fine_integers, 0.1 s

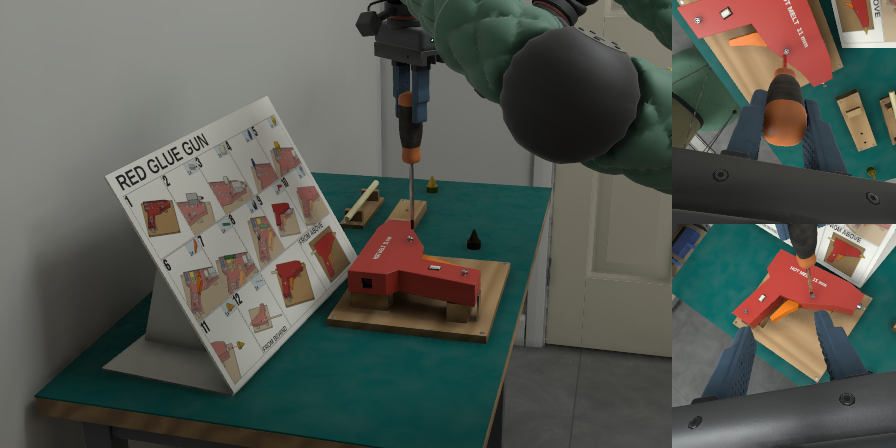R 563 0 289, 55 45 -70, 60 -80 -5, 50. L 680 46 270, -1 1 -100, 66 -75 -1, 29. Base. Camera 574 1326 594, 16 -92 -36, -99 -16 -3
56264,-7,28929,-25372,-8097,-10285,5006,68007,4608,26974,-29285,-11000,64,2852,0,0,0

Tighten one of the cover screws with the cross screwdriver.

56269,-10,28914,-25365,-8108,-10288,5006,68057,4607,27088,-26526,-16684,138,1611,-1,-2,-2
